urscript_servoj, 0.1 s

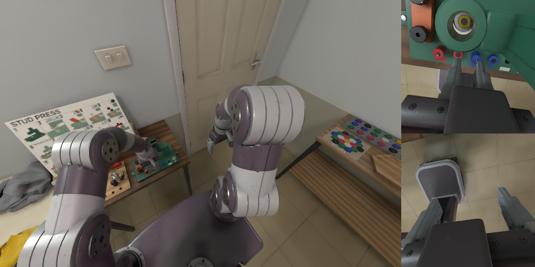R joints 29 -13 26 123 0 44 -29, 276 -309 195, 0 0 -100, 0 -100 0, 94. L joints -27 28 27 94 -5 26 32, 431 7 54, 10 0 -100, 0 -100 0, 24. Torso joints 647. Base. Camera 7 -41 738, 54 -33 -77, -52 -86 0
servoj([0.5080, -0.2275, 0.4620, 2.1479, 0.0007, 0.7606, -0.5087]) # right
rq_move(0) # right
servoj([-0.4756, 0.4893, 0.4766, 1.6442, -0.0922, 0.4452, 0.5591]) # left
rq_move(190) # left
set_torso([0.647])
set_base([0.000, 0.000, 0.0000])

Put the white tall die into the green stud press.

servoj([0.5073, -0.2280, 0.4618, 2.1482, 0.0003, 0.7605, -0.5076]) # right
servoj([-0.3610, 0.4207, 0.5019, 1.7263, -0.0774, 0.4057, 0.4343]) # left
set_base([0.000, 0.000, -0.0004])
